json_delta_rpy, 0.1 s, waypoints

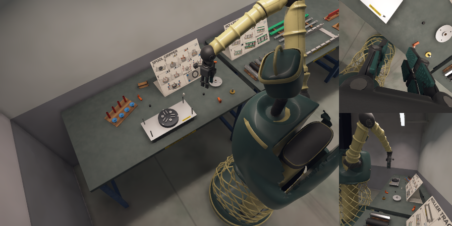R 501 -8 1202, 0 0 -100, 29 -96 0, 40. Base. Camera -168 656 2289, 49 -27 -83, -61 -79 -11

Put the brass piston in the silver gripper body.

{"arm": {"position": {"x": 0.6, "y": -56.8, "z": -52.5}, "rotation": {"roll": 0.0, "pitch": 0.0, "yaw": 1.7}}, "base": {"forward": 0.3, "left": 0.0, "turn_left": 0.0}}
